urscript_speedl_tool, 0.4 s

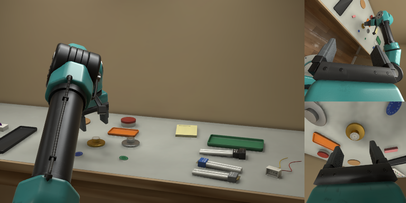R -187 505 1474, 2 98 19, -81 13 -57, 70. L -493 250 1102, 27 58 77, 81 -57 14, 94. Camera 581, 0 28 96, 100 -1 0

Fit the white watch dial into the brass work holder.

speedl(in_tool([0.047, 0.028, -0.119, 0.29, -0.43, -0.01]), a=5) # right
rq_move(64) # right
speedl(in_tool([0.000, 0.000, 0.000, 0.00, 0.00, 0.00]), a=5) # left
rq_move(0) # left
